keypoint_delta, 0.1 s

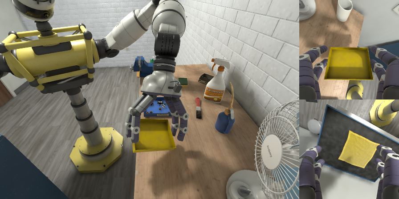R -1113 262 226, 0 100 0, 89 0 45, 202, tips 29 -117 235, 29 116 235, -29 116 235, -29 -116 235. L 10 440 354, -14 82 -56, -90 -34 -27, 161, tips 29 93 235, 29 -94 235, -29 -97 235, -29 96 236. Camera 573, -2 61 79, 100 3 0

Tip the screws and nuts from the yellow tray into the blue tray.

R500500500501500501501499501 L503510487497507515507479468t500500500i500500500m500514502r500485502
